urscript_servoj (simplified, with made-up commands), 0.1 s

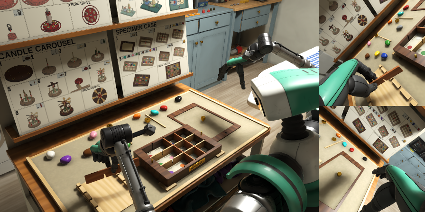R joints 145 73 -83 120 91 -92 47, 497 -255 186, 2 1 -100, 100 1 2, 96, tips 15 -12 123, 21 106 124, 4 106 125, -13 107 122, -28 104 102. L joints 92 94 -45 113 99 -75 4, 509 386 105, 1 0 -100, -95 30 -1, 0, tips 15 -39 124, 25 -52 126, 7 -54 126, -10 -41 58, -22 -41 53. Torso joints 81. Base. Camera -50 763 709, 60 -62 -50, -72 -70 1
right: servoj([2.5332, 1.2753, -1.4572, 2.0987, 1.5797, -1.6100, 0.8194])
right: rq_move(0)
right: set_thumb([0.015, -0.012, 0.123])
right: set_index([0.021, 0.106, 0.124])
right: set_middle([0.004, 0.106, 0.125])
right: set_ring([-0.013, 0.107, 0.122])
right: set_little([-0.028, 0.104, 0.102])
left: servoj([1.6004, 1.6420, -0.7932, 1.9646, 1.7237, -1.3055, 0.0626])
left: rq_move(255)
left: set_thumb([0.015, -0.039, 0.124])
left: set_index([0.025, -0.052, 0.126])
left: set_middle([0.007, -0.054, 0.126])
left: set_ring([-0.010, -0.041, 0.058])
left: set_little([-0.022, -0.041, 0.053])
set_torso([0.081])
set_base([0.000, 0.000, 0.0000])

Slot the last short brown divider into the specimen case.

left: servoj([1.6121, 1.5675, -0.7632, 1.9699, 1.8370, -1.3505, -0.1258])
left: set_thumb([0.017, -0.055, 0.118])
left: set_index([0.022, -0.044, 0.123])
left: set_middle([0.005, -0.047, 0.122])
left: set_ring([-0.010, -0.042, 0.056])
left: set_little([-0.022, -0.041, 0.051])
